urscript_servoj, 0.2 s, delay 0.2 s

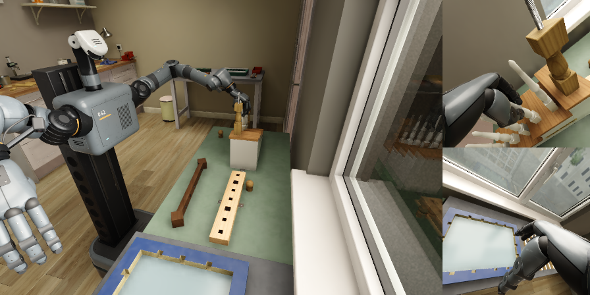R joints 43 134 -41 111 108 -54 34, 471 -546 383, 1 0 -100, 91 -42 0, 96, tips 17 -13 122, 29 106 123, 6 107 125, -18 107 121. L joints 39 103 -39 115 75 -53 43, 582 416 255, 4 3 -100, -100 -9 -4, 10, tips 17 -32 123, 24 -56 124, 6 -60 125, -14 -43 57. Torso joints 576. Base. Camera 872 -682 703, -30 81 -50, 94 34 -2
servoj([0.7444, 2.3403, -0.7134, 1.9423, 1.8782, -0.9472, 0.5905]) # right
rq_move(0) # right
set_thumb([0.017, -0.013, 0.122]) # right
set_index([0.029, 0.106, 0.123]) # right
set_middle([0.006, 0.107, 0.125]) # right
set_ring([-0.018, 0.107, 0.121]) # right
servoj([0.6740, 1.7894, -0.6760, 2.0129, 1.3091, -0.9206, 0.7459]) # left
rq_move(229) # left
set_thumb([0.017, -0.032, 0.123]) # left
set_index([0.024, -0.056, 0.124]) # left
set_middle([0.006, -0.060, 0.125]) # left
set_ring([-0.014, -0.043, 0.057]) # left
set_torso([0.576])
set_base([0.000, 0.000, 0.0000])

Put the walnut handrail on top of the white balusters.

set_index([0.029, 0.106, 0.124]) # right
servoj([0.6765, 1.7899, -0.6735, 2.0110, 1.3132, -0.9236, 0.7427]) # left
rq_move(179) # left
set_thumb([0.017, -0.024, 0.124]) # left
set_index([0.025, -0.070, 0.124]) # left
set_middle([0.006, -0.069, 0.124]) # left
set_ring([-0.014, -0.040, 0.064]) # left
set_base([0.000, 0.000, 0.0001])
